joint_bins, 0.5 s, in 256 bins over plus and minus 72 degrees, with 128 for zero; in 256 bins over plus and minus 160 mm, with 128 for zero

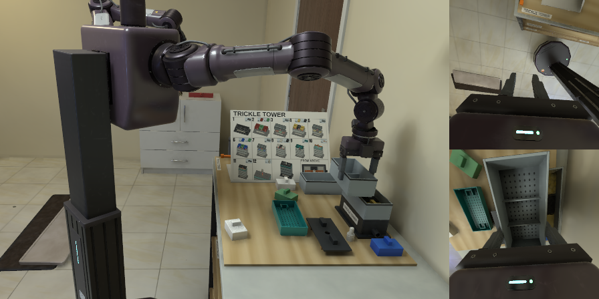R joints 114 63 -133 70 -73 17 48, 493 -527 184, 0 0 -100, 74 -68 0, 81. L joints 148 57 -131 126 -82 29 117, 383 257 336, 1 0 -100, -55 -83 -1, 34. Torso joints 853. Base. Camera -451 -916 584, 66 67 -34, 73 -69 5

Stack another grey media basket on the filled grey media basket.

129 130 127 127 128 128 122 164 128 128 128 128 128 128 128 79 128 128 128 128
